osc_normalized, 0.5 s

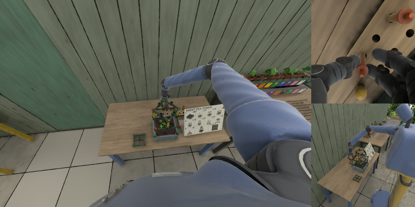R 846 -288 86, 1 -1 -100, -93 -37 0, 11, tips 0 -15 177, 15 24 178, -15 12 179. Base. Camera 135 -24 1037, 63 -15 -76, -23 -97 0

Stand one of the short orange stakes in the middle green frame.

[0.001, -0.002, 0.210, 0.000, 0.000, 0.000, 1.00, 0.000, 0.000, 0.000, 0.000, 0.000, 0.000, 0.000, 0.000, 0.000, 0.000, 0.000, 0.000]
